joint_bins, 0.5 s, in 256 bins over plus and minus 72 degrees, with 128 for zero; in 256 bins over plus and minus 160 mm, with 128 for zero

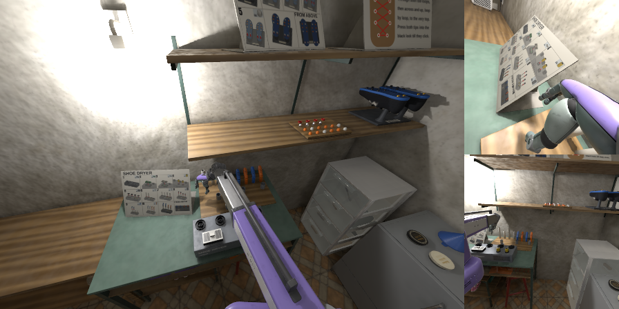R joints -23 84 187 31 -59 -38, 681 385 164, -15 10 -98, 57 82 0, 67, tips 15 7 122, 24 88 123, 7 89 123, -8 31 78, -18 32 70. Torso joints 708. Base. Camera 43 175 922, 80 2 -60, 3 -100 0

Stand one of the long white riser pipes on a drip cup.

128 130 199 121 137 161 184 128 128 128 128 128 128 128 128 128 128 128 128 128 128 128 128 128 128 128
